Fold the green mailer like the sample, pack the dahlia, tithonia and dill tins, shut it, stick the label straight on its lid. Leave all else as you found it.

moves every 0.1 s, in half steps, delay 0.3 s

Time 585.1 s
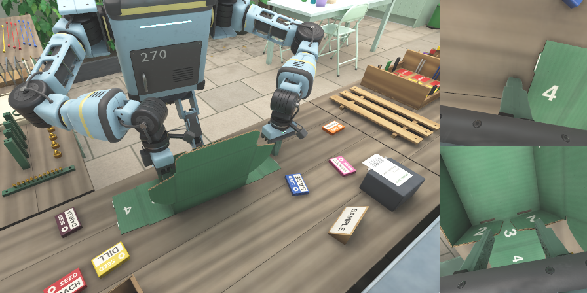C542 R463643371503600493546492412057e385590390 L552659419501600501412501453000e580582485

L497488497498500504500
L495482496490500518500
L493480495483500534500
L492476494478500547500
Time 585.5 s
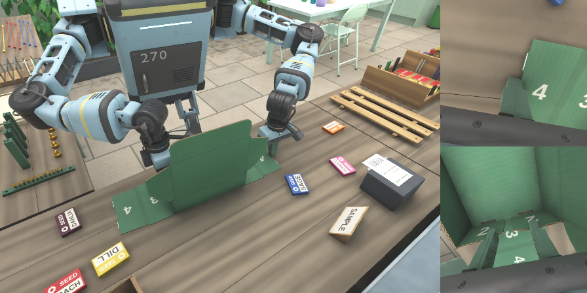C542 R462643371504600493546492411048e385590390 L549659417500600500411500454000e579582483

L489474491473500552500
L483472488472500553500
L476468485473500552515
L471464481474500550500
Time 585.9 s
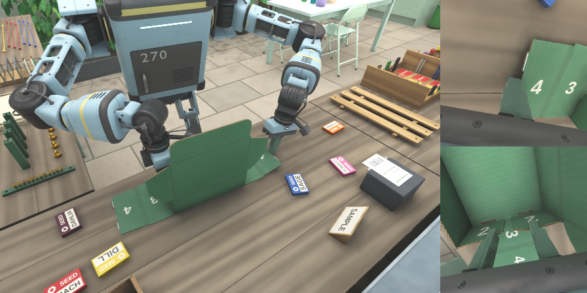C542 R462643371503600493546492411048e385590390 L548654416478597489414476455000e583582493

L466462479476500546535e498520521
L462468477485500530500e497510501
L458478475495500511529
L455490474502500501500
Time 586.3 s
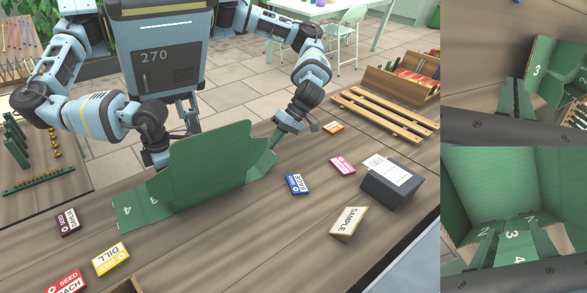C542 R462643371503600493545492411048e385590390 L544646414444577471431437465011e585587504

L455498474503500497521
L454506476502500494500
L450508474502502494509
L447506473
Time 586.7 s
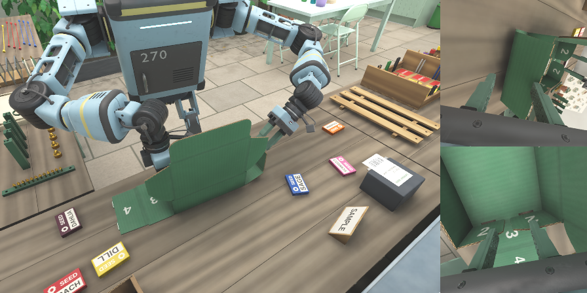C542 R462643371504600493545492411048e385590390 L535641409434567466440426470055e584588502

L447502471503500497500
L451506472503500493500
L451510472504500491492e482492451
L445506470507500490500e478486445
